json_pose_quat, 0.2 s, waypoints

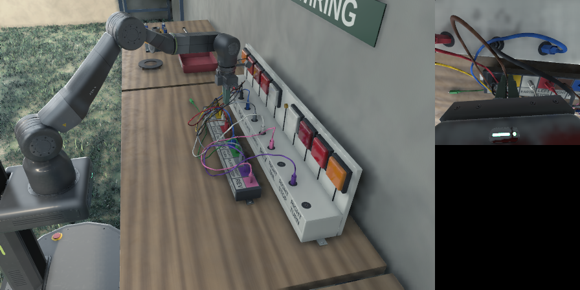R 721 197 876, 0 0 -100, 17 -99 0, 3. Base. Camera 407 -982 1520, 19 79 -58, 97 -23 0
{"arm": {"position": [0.721, 0.197, 0.876], "rotation": [0.000, -0.996, -0.084, 0.000], "gripper": 0.003}, "base": [0.000, 0.000, 0.000]}

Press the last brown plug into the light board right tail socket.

{"arm": {"position": [0.731, 0.202, 0.899], "rotation": [0.000, -0.997, -0.080, 0.001], "gripper": 0.001}}
